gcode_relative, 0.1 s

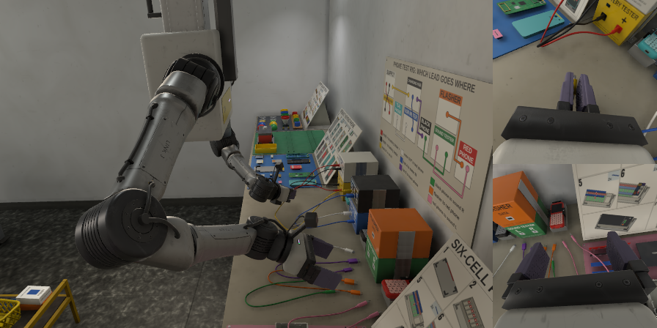R 333 -361 178, 90 0 -44, 0 -100 0, 94. L 284 236 55, 65 62 -44, 69 -72 0, 9. Base. Camera 218 -995 681, -8 93 -37, 100 6 -6

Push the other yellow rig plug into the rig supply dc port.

T2 G91 G1 X12.9 Y4.1 Z8.3 A0.0 B-0.1 C-3.9 S0.0
